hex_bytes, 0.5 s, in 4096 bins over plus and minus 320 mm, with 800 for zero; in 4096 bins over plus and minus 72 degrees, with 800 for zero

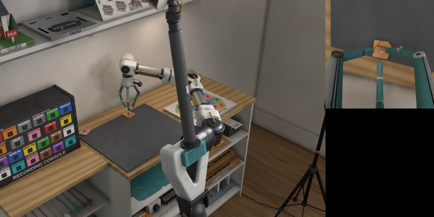R -196 1264 2047, 0 100 0, -86 0 -50, 34, tips 0 -23 199, 20 11 200, -20 12 199. Base. Camera 1332, 0 53 85, 100 0 0

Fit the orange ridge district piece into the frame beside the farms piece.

80580084D8048037FFD2D80080D8007EF7FA80180E7FA800800800800
